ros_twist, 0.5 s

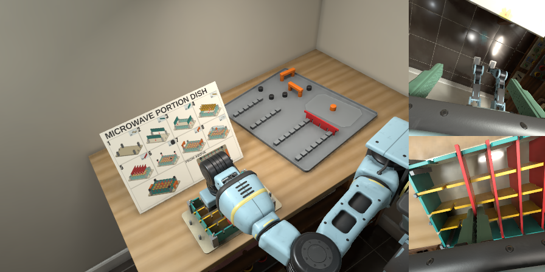R 395 -531 57, 0 0 -100, -99 17 0, 3. L 387 193 247, 0 0 -100, 0 -100 0, 110. Base. Camera 695 -97 905, -39 -60 -70, -76 64 -13

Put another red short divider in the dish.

right_twist: {linear: {x: 0.001, y: 0.000, z: -0.030}, angular: {x: 0.00, y: 0.00, z: 0.00}}
right_gripper: {position: 0.000}
left_twist: {linear: {x: 0.000, y: 0.000, z: 0.000}, angular: {x: 0.00, y: 0.00, z: 0.00}}
left_gripper: {position: 0.110}
cmd_vel: {linear: {x: 0.000, y: 0.000}, angular: {z: 0.000}}
